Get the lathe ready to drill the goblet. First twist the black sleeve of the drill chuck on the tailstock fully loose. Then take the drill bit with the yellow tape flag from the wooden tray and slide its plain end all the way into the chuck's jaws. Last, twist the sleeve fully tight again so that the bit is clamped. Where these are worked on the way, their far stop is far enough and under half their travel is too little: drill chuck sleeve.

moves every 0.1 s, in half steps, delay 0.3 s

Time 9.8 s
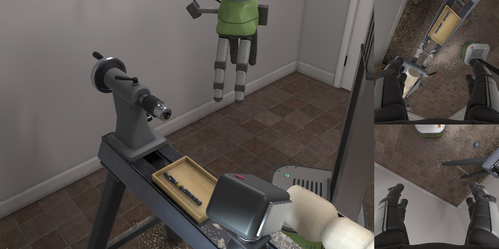C535 R481586603500600500472500404126t518426647i518574647m482574647r482426647e556541616 L520585408500600500528500596126t518574647i518426647m482426647r482574647e563544469

R508500503 L505498506
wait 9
R510504502 L507504505
R510514502e500514497 L507512505e499518499
R510526502e500530497 L507526505e499530499
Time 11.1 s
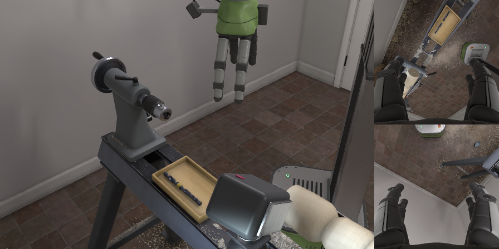C535 R481586603500600500472500404126t518426647i518574647m482574647r482426647e556541616 L520585408500600500528500596126t518574647i518426647m482426647r482574647e563544469

R508540503e499542499 L504536504e497540500
R508548503e499542499 L504548504e497552500
R508552503e499546499 L504552504e497556500
R508548503e499548499 L505548506e497552500
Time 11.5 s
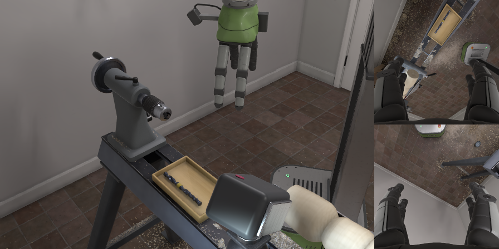C535 R481591603500600500472500404126t518426647i518574647m482574647r482426647e556544616 L520590408500600500528500596126t518574647i518426647m482426647r482574647e563548469

R510546502e499550499 L505544506e497550500
R510546502e499550499 L507546505e497550500
R510546502e499550499 L507544505e499548499
R508546503e499550499 L505544506e497548500
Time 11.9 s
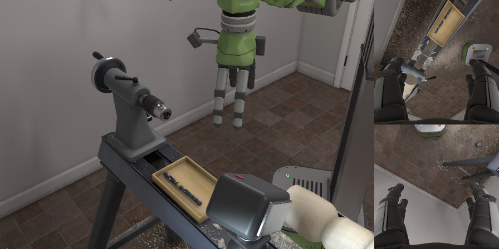C535 R481602603501600500472500404126t518426647i518574647m482574647r482426647e556553616 L520600408500600500528500596126t518574647i518426647m482426647r482574647e562558469

R508546503e499550499 L505544506e497548500
R508546503e499548499 L504546504e497548500
R508544503e497548497 L506542503e499546499
R507542502e497548497 L506540503e499544499
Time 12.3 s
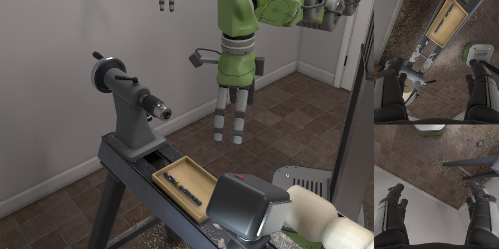C535 R481612603500600500472500404126t518426647i518574647m482574647r482426647e556563616 L520611408500600500528500596126t518574647i518426647m482426647r482574647e562568469

R508536500e497544497 L507536505e497540500
R510530502e499542499 L505528506e497532500
R508516503e499532499 L504514504e499520501
Re499514499
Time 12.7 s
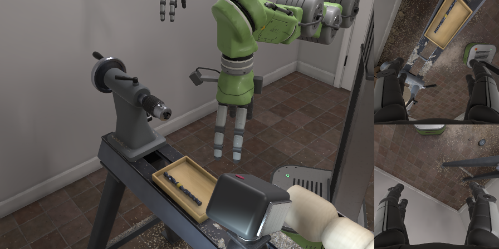C535 R481621603500600500472500404126t518426647i518574647m482574647r482426647e556573616 L520620408500600500528500596126t518574647i518426647m482426647r482574647e563578469

Re501502499 Le497504500
hold
hold
hold
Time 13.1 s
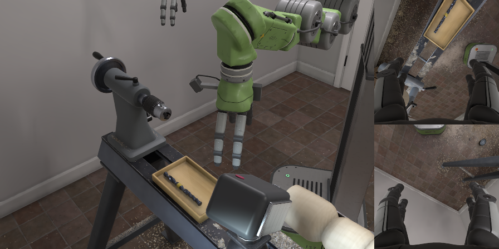C535 R481624603500600500472500404126t518426647i518574647m482574647r482426647e556579616 L520623408500600500528500596126t518574647i518426647m482426647r482574647e562582469

L505498509497504500500t500494500i500506500m500506500r500494500
L506494516496508498500t500489500i500511500m500511500r500489500
L507492523493514495500t500489500i500512500m500512500r500488500e496518520
L507490529489520494500t500491500i500511500m500511500r500489500e494524527
L505490536486526491500t500493500i500511500m500511500r500489500e494526538
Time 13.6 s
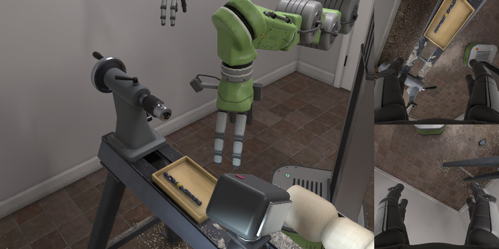C535 R481624603500600500472500404126t518426647i518574647m482574647r482426647e556579616 L520623408500600499529501596126t518572647i518428647m482428647r482572647e563582469

L505488541484530488500t500495500i500511500m500511500r500489500e495530545
L506490543481530488500t500495500i500511500m500511500r500489500e493536546
L505492541481530488500t500494500i500511498m500511498r500489498e496538547
L502494541482530486500t500492500i500504500m500504500r500496500e495538545
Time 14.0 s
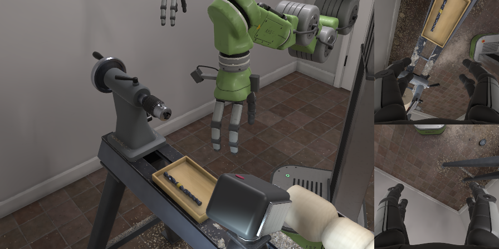C535 R481624603500600500472500404126t518426647i518574647m482574647r482426647e556579616 L520621413504600491543506590100t518559647i518443647m482443647r482557647e562587475

L499496541482530486500t500491499i500505497m500505497r500495497e493540544
Re504496499 L499498541481530485500t500491498i500503498m500503498r500497498e493544544
L498500540481530485500t500501500i500508498m500508498r500492498e493548544
L495502539481528485500t500493500i500518497m500518497r500482497
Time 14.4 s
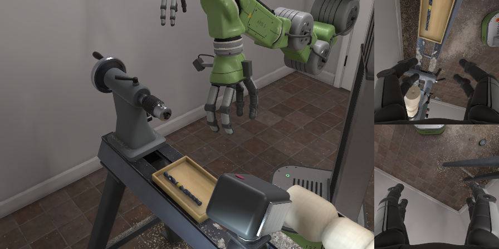C535 R481624604500600500472500404126t518426647i518574647m482574647r482426647e556580616 L521620421509597476563514577080t518551647i518455646m482455646r482545646e563595486

L497502538478528485500t500496500i500503500m500503500r500497500
L497504538478528485500t500497497i500494500m500494500r500506500
L495506537480528483500t500501498
L494508535480526483500
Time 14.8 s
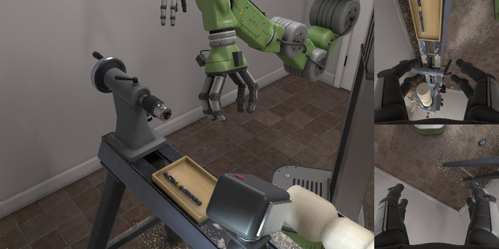C535 R481624604500600500472500404126t518426647i518574647m482574647r482426647e556579616 L520620429511591459579516559066t518545646i518464644m482464644r482536644e562605496

L494508535478526485500
L491508535478526485500e498560537
L493510534477524483500e494566532
L491512532478524482500e497564532
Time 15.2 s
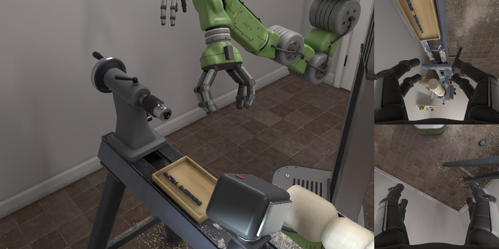C535 R481624604500600500472500404126t518426647i518574647m482574647r482426647e556579616 L518621436511581443591514538067t518542644i518459644m482459644r482541644e564615506

L491512532478524482500e501562531
L490512531477524483500
L490512531475524482500
L491512529475522482500
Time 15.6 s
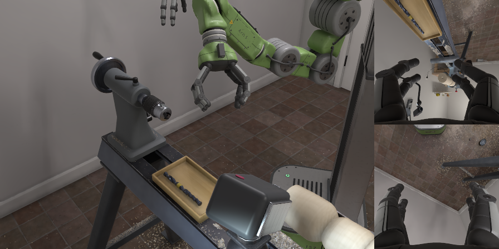C535 R481624604500600500472500404126t518426647i518574647m482574647r482426647e556579616 L515623442508569428598507518068t518542644i518458644m482458644r482542644e564629513

L490512528475522482500
L487514528475522482500
L487512525475522482500
L487514525474522480500
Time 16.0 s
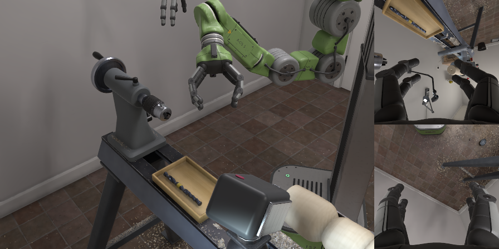C535 R481624604500600500472500404126t518426647i518574647m482574647r482426647e556579616 L513625448502555416600495500068t518542644i518458644m482458644r482542644e567640520

L487514525474520480500
L486512523474520480500
L486512521474520480500
L486512521473520482500
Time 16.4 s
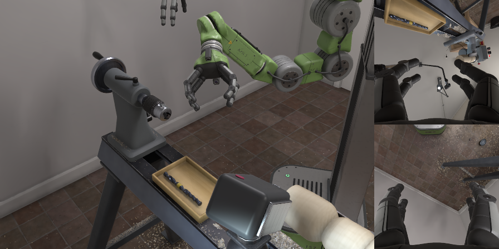C535 R481624604500600500472500404126t518426647i518574647m482574647r482426647e556579616 L509628453494539408597480485068t518542644i518458644m482458644r482542644e573649526

L486514521473520482500
L485512519473518482500
L484512518474518480500
L482512516473518479500
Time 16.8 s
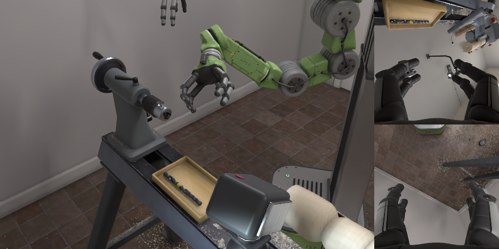C535 R481624604500600500472500404126t518426647i518574647m482574647r482426647e556580616 L505630458484522404590462477068t518542644i518458644m482458644r482542644e580656530

L482510513471518480500
L484508512471516480500
L482508510471516480500
L481508509471516480500
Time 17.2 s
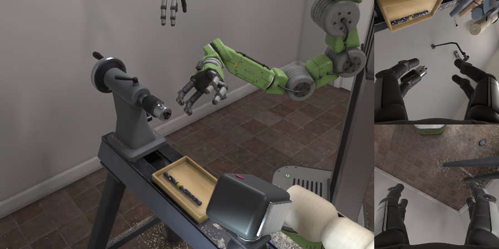C535 R481624604500600500472500404126t518426647i518574647m482574647r482426647e556580616 L501633461473506404579444474068t518542644i518458644m482458644r482542644e587662532

L481506506471516480500
L481506506471514480500
L480506505471514480500
L477504502471514480500
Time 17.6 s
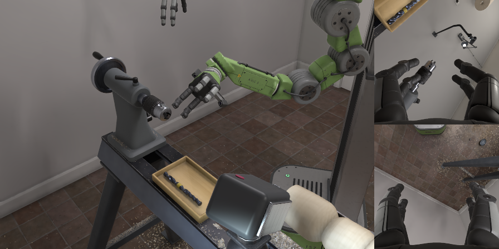C535 R481624604500600500472500404126t518426647i518574647m482574647r482426647e556580616 L496634464462491408566428479068t518542644i518458644m482458644r482542644e592665532

L477500499470512479500
L478498496468512480500
L478496493468512480500
L476494492471512480500
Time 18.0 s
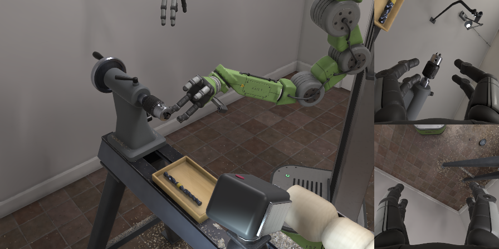C535 R481624604500600500472500404126t518426647i518574647m482574647r482426647e556580616 L490636464451480416553416490068t518542644i518458644m482458644r482542644e595668532

L477494489471510480500
L481492488474508483500
L484492488478506485500
L489494491484504488500
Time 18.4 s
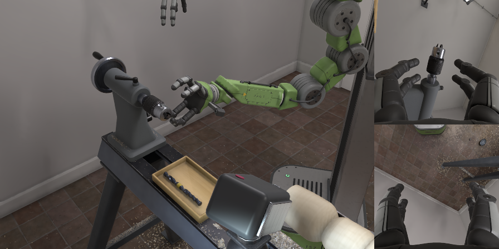C535 R481624603500600500472500404126t518426647i518574647m482574647r482426647e556580616 L484635463440470426538408506068t518542644i518458644m482458644r482542644e595669531

L493492495489504494500
L499494499494502497500
hold
hold
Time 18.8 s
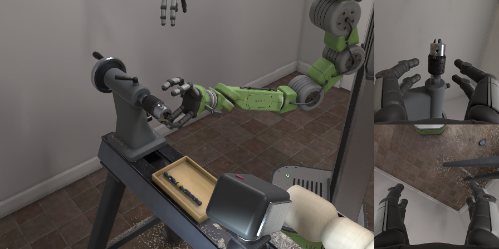C535 R481624603500600500472500404126t518426647i518574647m482574647r482426647e556580616 L480634461433466434528406520068t518542644i518458644m482458644r482542644e593669529

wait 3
L504496502
L506494503
hold
hold
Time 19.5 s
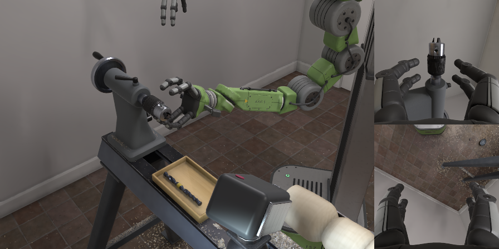C535 R481624603500600500472500404126t518426647i518574647m482574647r482426647e556580616 L479634460432466435527406522068t518542644i518458644m482458644r482542644e593669529

hold
L495494494t500496494i500505493m500505493r500495493
L485490486t500494492
L473486476i500505493m500505493r500495493
